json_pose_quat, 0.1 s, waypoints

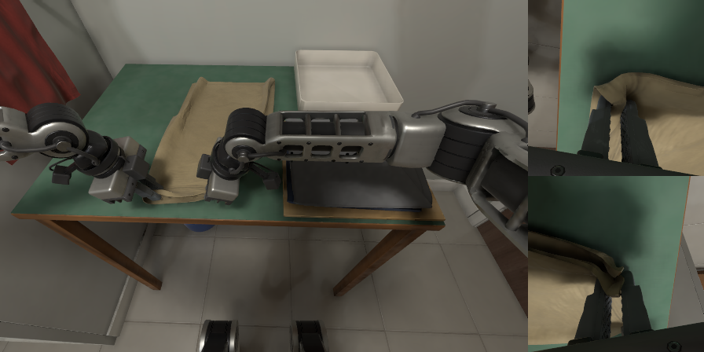R 394 114 800, 13 43 -89, -99 1 -14, 11. L 394 234 799, 14 -26 -95, 99 -1 15, 11. Base. Head 0 53. Camera 113 0 1221, 61 0 -79, 0 -100 0
{"right": {"position": [0.394, 0.114, 0.800], "rotation": [0.205, -0.697, 0.679, 0.106], "gripper": 0.011}, "left": {"position": [0.394, 0.234, 0.799], "rotation": [0.145, 0.708, 0.690, -0.041], "gripper": 0.011}, "base": [0.000, 0.000, 0.000], "head": [0.000, 0.918]}

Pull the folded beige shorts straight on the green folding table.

{"right": {"position": [0.399, 0.113, 0.798], "rotation": [0.205, -0.696, 0.681, 0.102], "gripper": 0.004}, "left": {"position": [0.398, 0.235, 0.798], "rotation": [0.141, 0.708, 0.690, -0.044], "gripper": 0.005}, "head": [0.002, 0.916]}
